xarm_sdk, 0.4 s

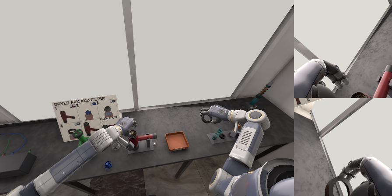R 475 -437 241, 35 -3 -94, 72 65 25, 52, tips 16 15 124, 24 81 125, 6 81 125, -10 43 56, -22 42 51. L 466 24 233, 23 -15 -96, -80 53 -27, 32, tips 15 -23 124, 24 -70 126, 6 -71 126, -10 -40 66, -21 -39 60. Base. Camera 115 -13 812, 71 -10 -69, -14 -99 0
right.set_servo_cartesian([475.4, -437.5, 241.1, 164.9, 14.4, 128.1])
right.set_gripper_position(458)
right.move_thumb(15.8, 14.5, 124.4)
right.move_index(23.7, 81.4, 125.3)
right.move_middle(6.1, 81.2, 125.5)
right.move_ring(-10.4, 43.2, 56.1)
right.move_little(-22.1, 42.0, 51.2)
left.set_servo_cartesian([465.5, 24.2, 233.4, -164.2, 0.1, -123.5])
left.set_gripper_position(286)
left.move_thumb(15.1, -23.4, 124.1)
left.move_index(23.7, -70.5, 125.7)
left.move_middle(6.0, -71.0, 125.6)
left.move_ring(-10.0, -40.3, 66.2)
left.move_little(-21.3, -39.3, 59.6)
base.move(0.0, 0.0, 0.0)

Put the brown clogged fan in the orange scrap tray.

right.set_servo_cartesian([475.4, -437.1, 241.5, 164.9, 14.4, 128.1])
right.set_gripper_position(328)
right.move_thumb(17.0, 41.6, 118.9)
right.move_index(21.7, 66.6, 123.4)
right.move_middle(6.4, 67.3, 122.5)
right.move_ring(-10.1, 43.0, 56.4)
right.move_little(-21.7, 42.0, 51.3)
left.set_servo_cartesian([466.0, 24.9, 228.5, -164.2, -0.1, -123.5])
left.set_gripper_position(227)
left.move_thumb(15.0, -27.1, 124.2)
left.move_index(23.7, -66.5, 125.4)
left.move_middle(6.0, -66.9, 125.3)
left.move_ring(-10.0, -40.4, 66.5)
left.move_little(-21.2, -39.3, 60.0)
base.move(-0.1, -0.1, 0.0)
